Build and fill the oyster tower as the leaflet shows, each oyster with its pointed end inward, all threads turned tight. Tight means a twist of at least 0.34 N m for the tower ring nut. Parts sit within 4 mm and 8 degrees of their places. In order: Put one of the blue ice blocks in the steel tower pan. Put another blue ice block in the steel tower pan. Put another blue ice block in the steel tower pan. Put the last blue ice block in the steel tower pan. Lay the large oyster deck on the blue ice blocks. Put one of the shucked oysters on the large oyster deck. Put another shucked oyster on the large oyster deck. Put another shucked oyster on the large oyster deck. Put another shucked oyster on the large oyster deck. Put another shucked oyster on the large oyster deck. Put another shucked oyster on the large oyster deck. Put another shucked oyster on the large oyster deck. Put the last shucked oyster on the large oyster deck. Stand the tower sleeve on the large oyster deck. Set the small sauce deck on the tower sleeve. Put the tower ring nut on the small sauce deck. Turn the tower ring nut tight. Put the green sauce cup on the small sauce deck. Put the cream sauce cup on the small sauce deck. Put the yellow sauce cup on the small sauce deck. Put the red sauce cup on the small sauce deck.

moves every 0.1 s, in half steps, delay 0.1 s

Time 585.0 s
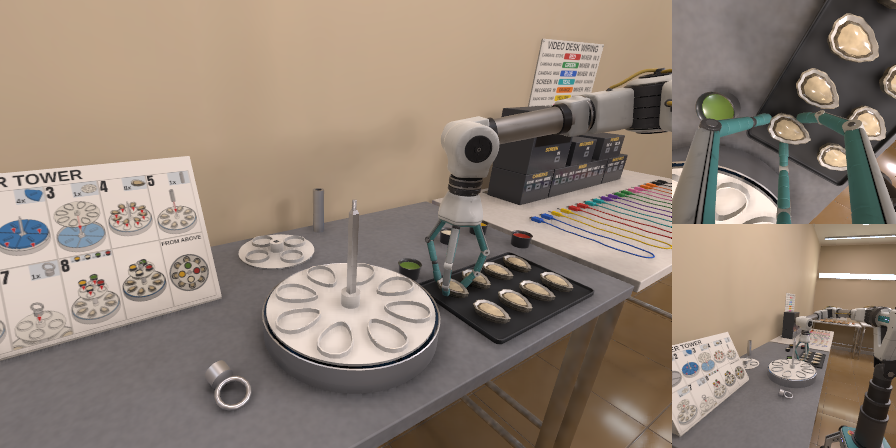C523 R566606416500600500556500417044t500472699i525514699m475514700e652514425

R500494496i492496498m509496498
R500482498t500504499i493497498m507496498
R496466498500498500500t500503499m506497498
R483452508500496500500i494498499e490480501
R464444520500492500500e474476505
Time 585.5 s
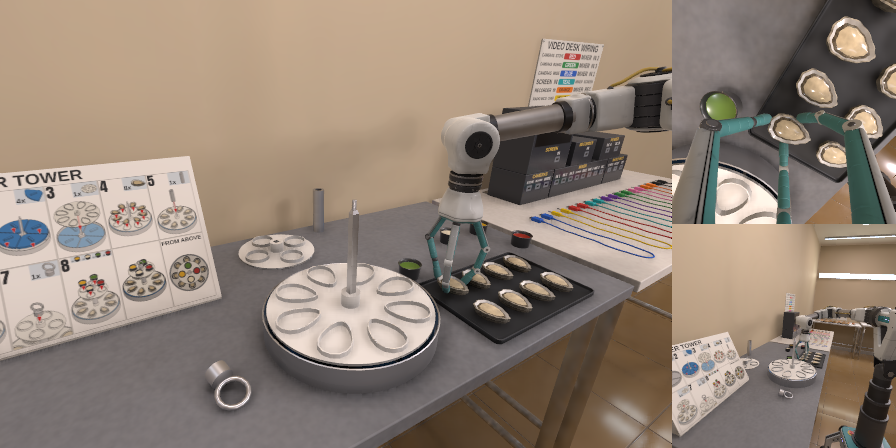C523 R565602416500600500556500417044t500472699i525514699m475514699e652512425

R433438533500486500500t500505499i492496498m509496498
R408434541500480500500i491496498
R386432544500476500500t500505499m509495498
R373432539500474500500
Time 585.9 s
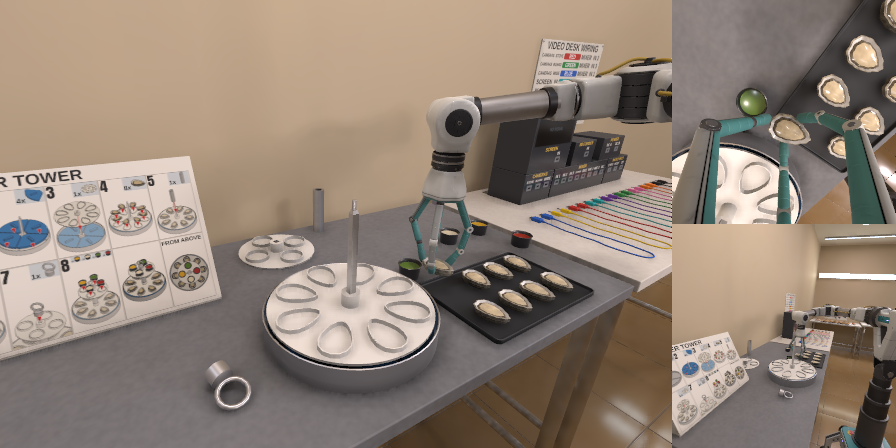C523 R553593422500600500563500423044t500472699i525514699m475514699e641509426

R366436527500472500500
R361438514502470500500
R359444500502468500500
R358448484502468502500
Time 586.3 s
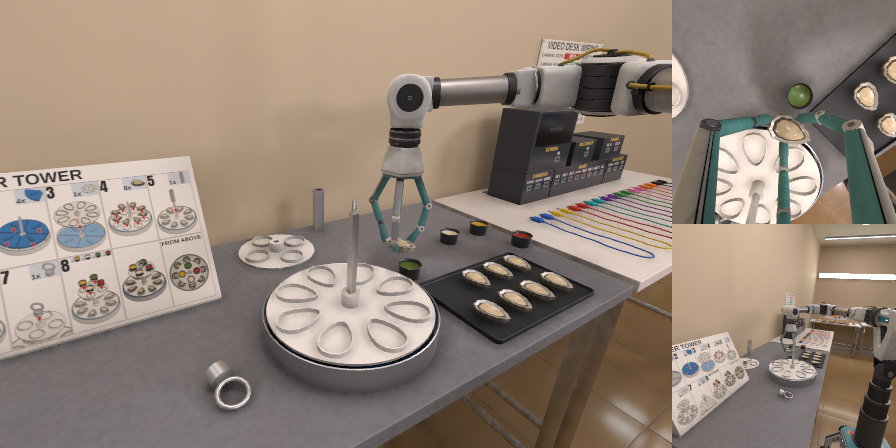C523 R533584426501600499575499433044t500472699i525514699m475514699e621506424

R358454468502468502500
R361462454502468502500
R365470437502468502500
R370478423500468502500e375490440
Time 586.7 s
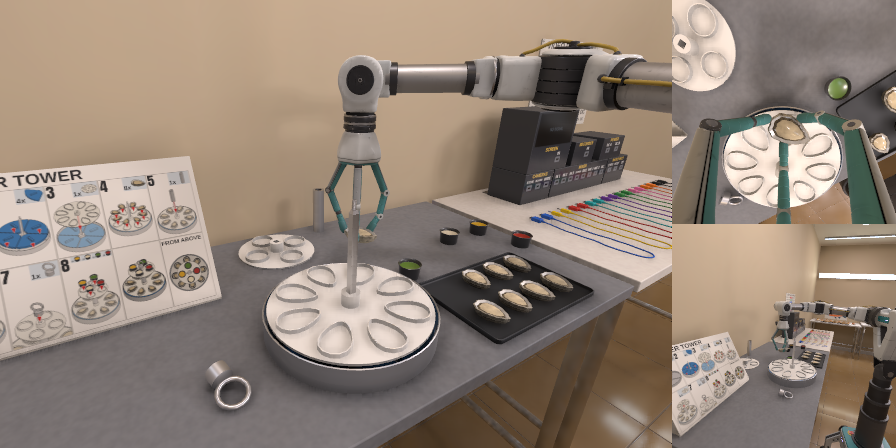C523 R511578420500600500585499447044t500472699i525514699m475514699e600504418

R378490408500470502500
R387502399502472502500
R403518391502474502500
R419534396502476502500
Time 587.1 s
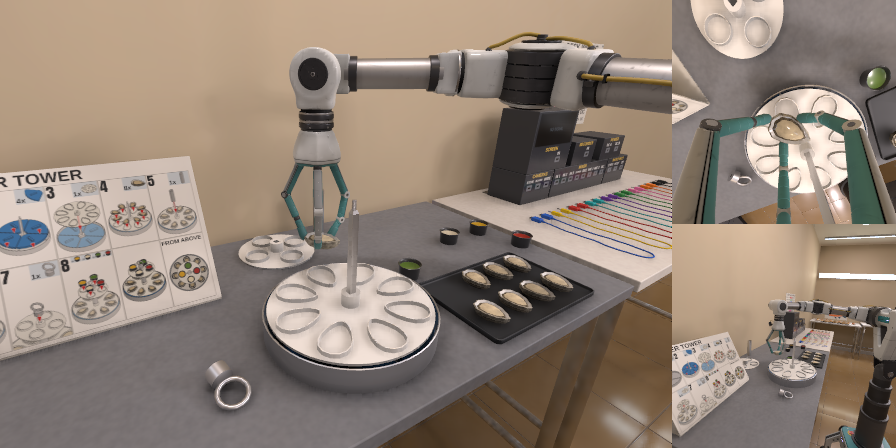C523 R493578406500600500592500461044t500472699i525514699m475514699e582503407

R443542415500482500500i490496498m510496498
R464542441500486500500
R482532466
R492520483
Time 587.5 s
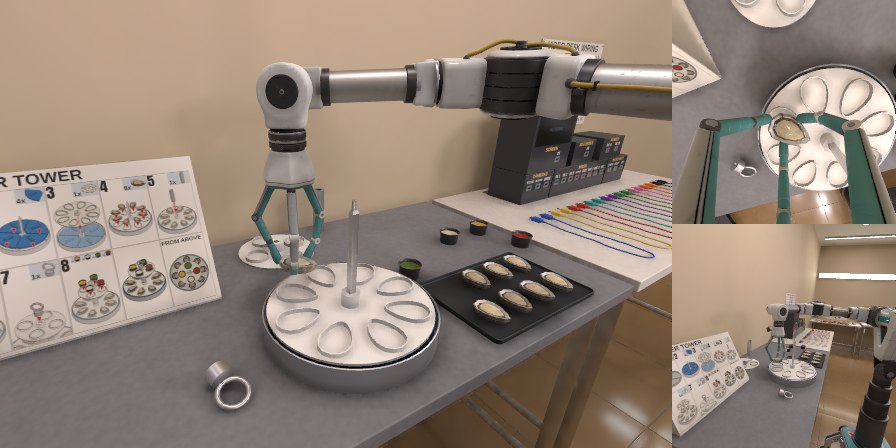C523 R486585395501600500595499469044t500472699i525514699m475514700e574507401

R497508492500498502500i491497498m509497498
R499502494
hold
hold
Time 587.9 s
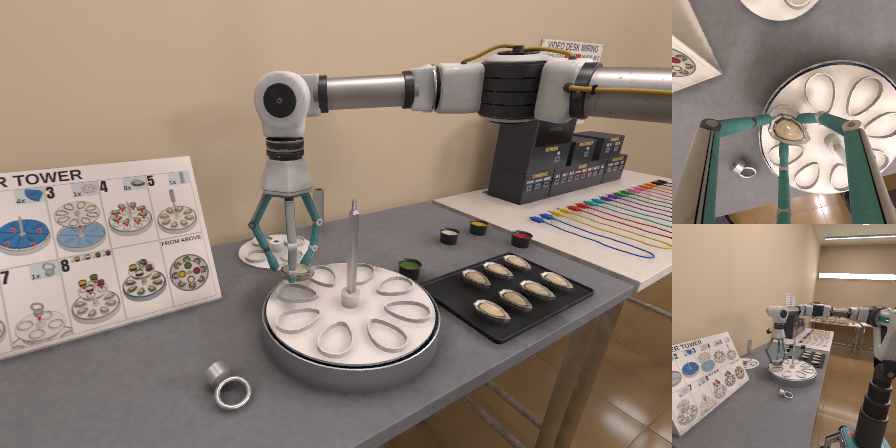C523 R485586394500600500595500470044t500472699i525515699m475514700e574508401

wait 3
R502498498
hold
hold
R504508498502500500500
R504518496
R504532496504500500500t500503499i492497498m508497498
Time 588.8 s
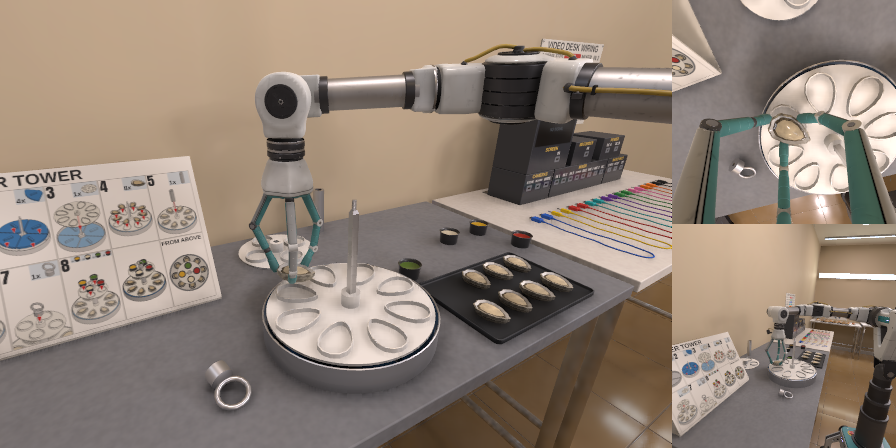C523 R485587394500600500595500470044t500472699i525515699m475514700e575508402

R502538496
R500536496
R500528496i493498498m507497498
R500518498t500501500i498499500m502499500
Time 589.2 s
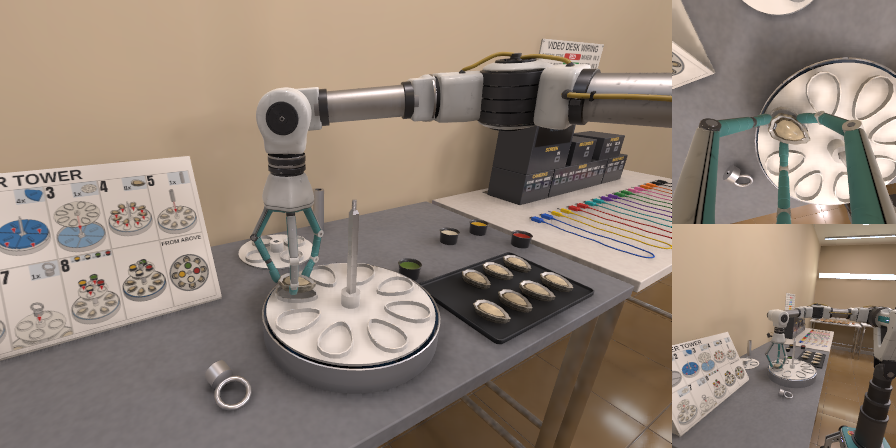C523 R486593394500600501595501470044t500472699i525515699m475514699e574511401

Rt500499500i501500500m499500500
Rt500498500i501501500m499501500
Rt500498500i501501500m499501500
Rt500498500i502501500m498501500
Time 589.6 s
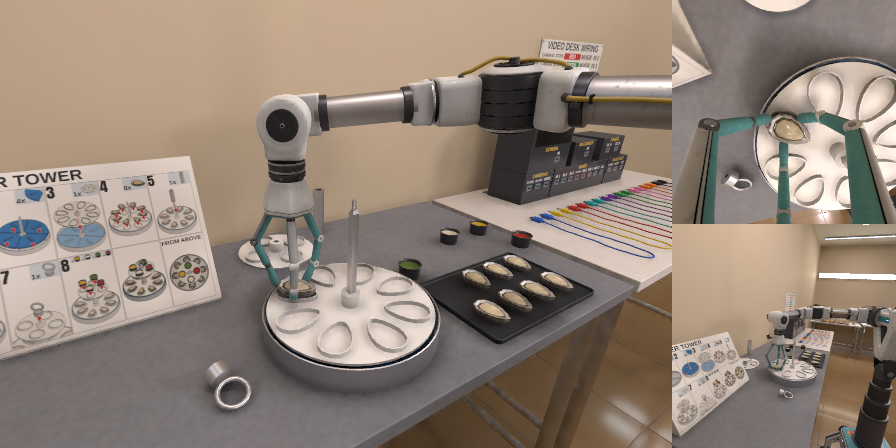C523 R486594394500600502595501470048t500470699i526516700m474515700e574511401

Rt500498500i503502500m497502500
Rt500498500m497502500
Rt500498501i502501500
Rt500498501
hold
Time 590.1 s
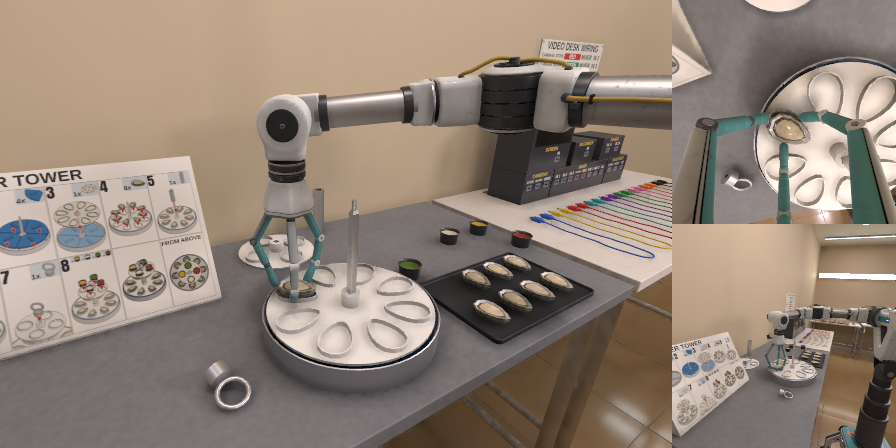C523 R486594394500600502595501470056t500466700i530517700m470517700e574511401

Rt500499500
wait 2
R502482496t500499500i501500500m499501500
R502468500
R512458515500502500500t500499500
R523458534500506500500
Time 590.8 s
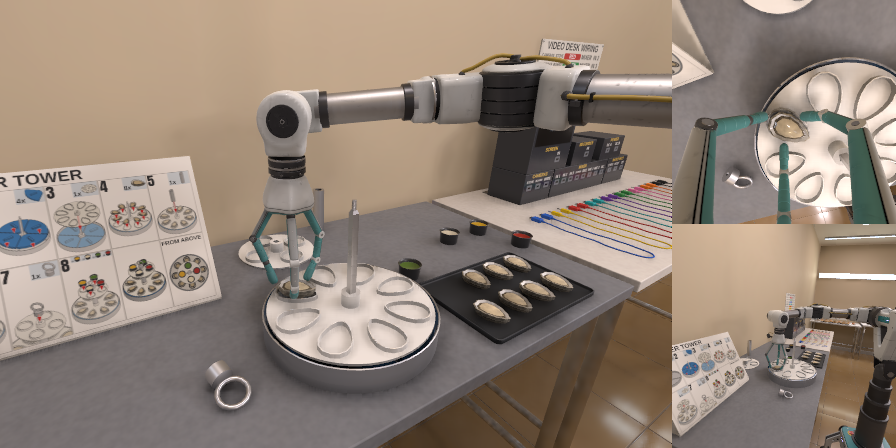C523 R486591395500600502595501470057t500465699i530517700m470518700e575510402

R548462561500512500500
R574468579500518500500
R605474584498524500500
R628478578498526500500
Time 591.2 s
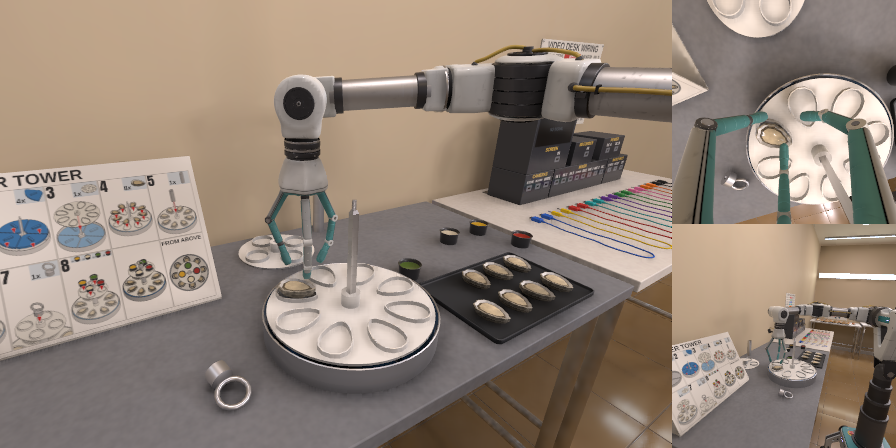C523 R495586406500600502593501462057t500465699i530517700m470518700e585507409

R645484560498528500500
R655490541500530500500
R661496518500532498500
R665500502498532498500
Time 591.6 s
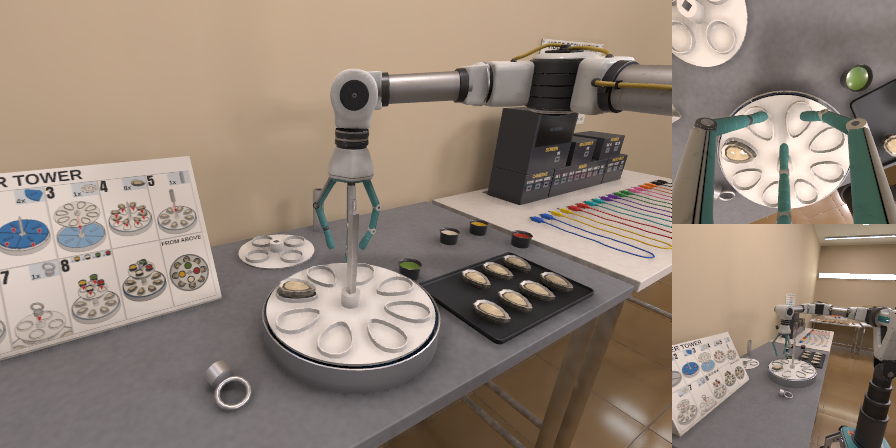C523 R518585414499600501586502448057t500465699i530517700m470518700e607505421

R663504484498534498500
R662506472498534498500e653500525
R659510458498532498500e644498514
R656514448498532498500
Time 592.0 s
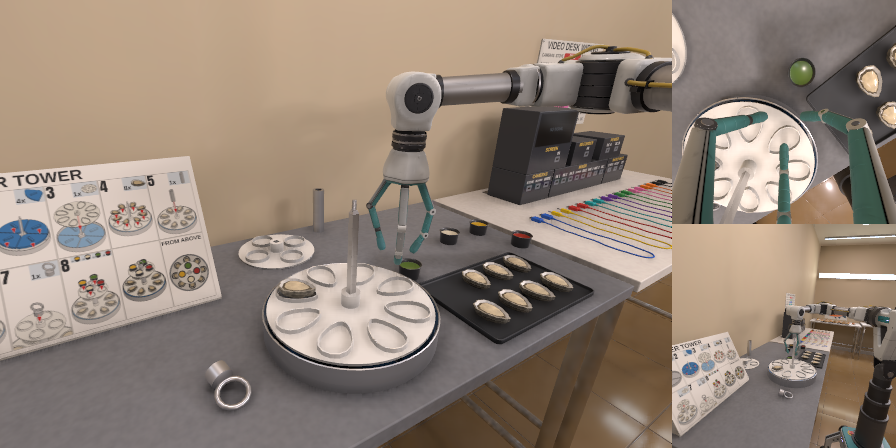C523 R543586412499600501575502434057t500465699i530517700m470518700e631505426

R653520438498530498500
R648528433498530498500
R638534430498526498500
R620540432498524498500
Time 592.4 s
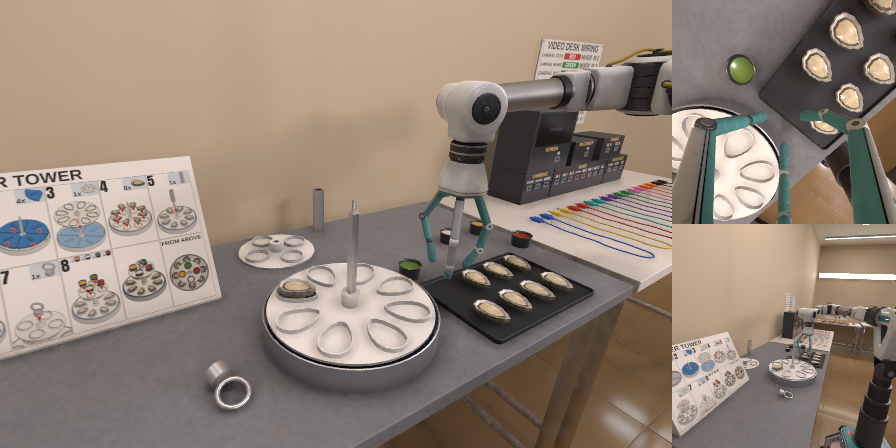C523 R566590403499600500564501423057t500465699i530517700m470518700e652507425

R589544445498518498500
R558542460498512498500
R532532477500508498500
R515520488500504498500
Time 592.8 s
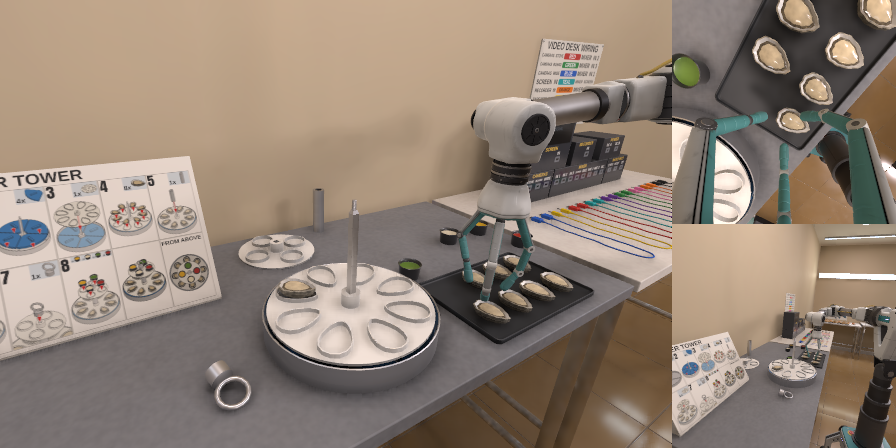C523 R578596396499600500557500418057t500465699i530517700m470518700e661510423

R505508493
hold
hold
hold
R500508496
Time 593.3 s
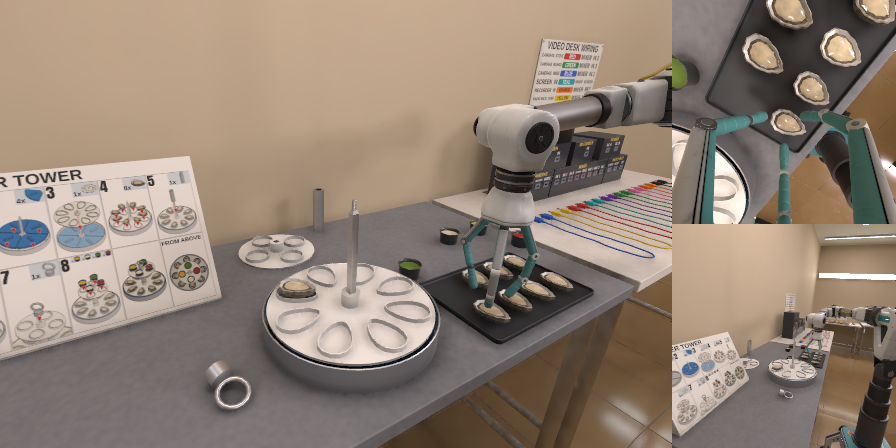C523 R578598396500600500556500417057t500465699i530517700m470518700e661510423

R497518494500502500500
R497530494e496506500
R497536494
R500534496
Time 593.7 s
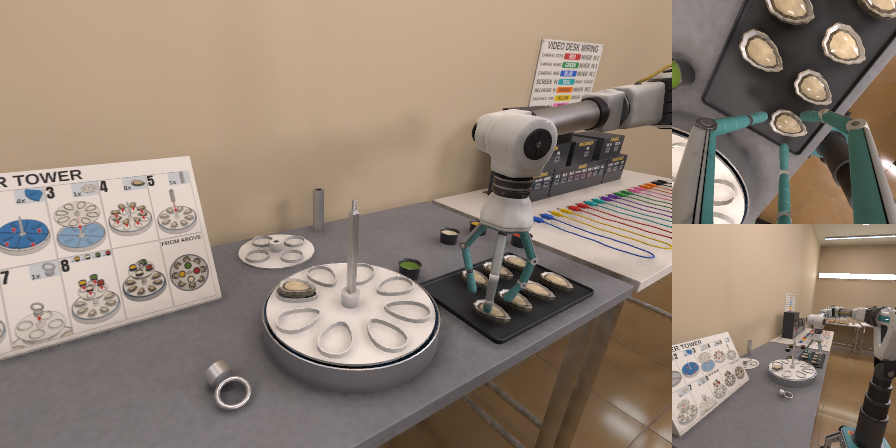C523 R578602395500600500556500417057t500465699i530517700m470518700e660511424

R500528496t500503500i497499500m503498500
R502518498t500505500i496498500m505497500
Rt500505500i496498500
Rt500502500
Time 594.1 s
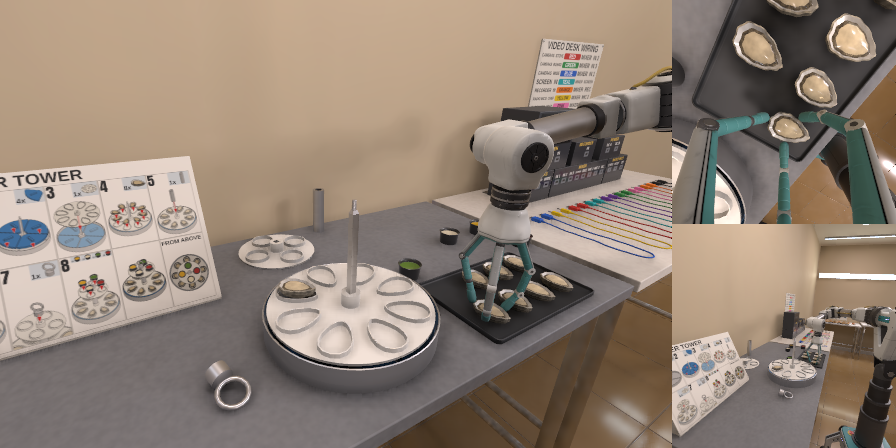C523 R578605395500600500556500417049t500469700i527516700m474515700e660513424

Rt500506499i492495498m508495498
Rt500508498i490494497m510494497
R500496496
R500482496i491495498
R497468494
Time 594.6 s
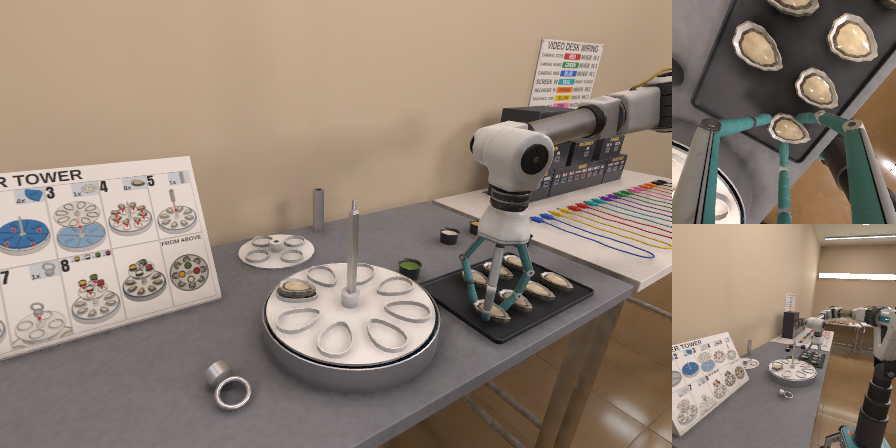C523 R578605395500600500556500417044t500472699i525514699m476514699e660512424

R486456483500494500500
R471452467500486500500
R446448443500474498500
R422446425500462498500e395476517
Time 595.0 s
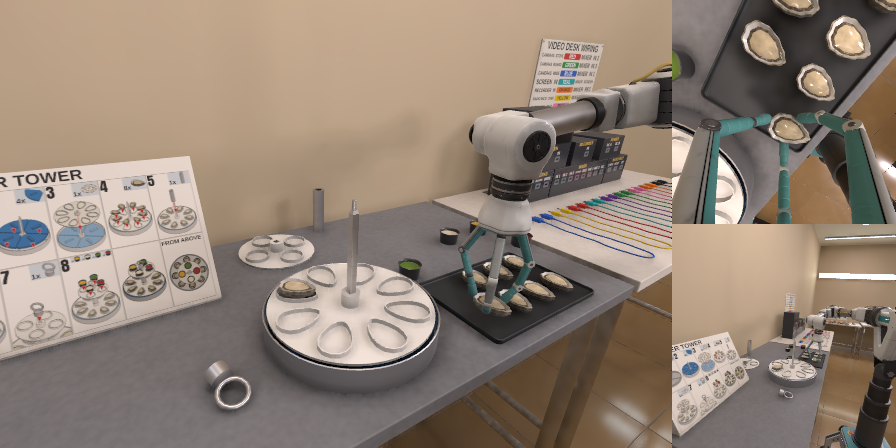C523 R575599392500600500560500420044t500472699i525514699m476514699e655511425

R405444415500454498500
R395446410500448500500
R391448410500444500500
R385450415500442502500
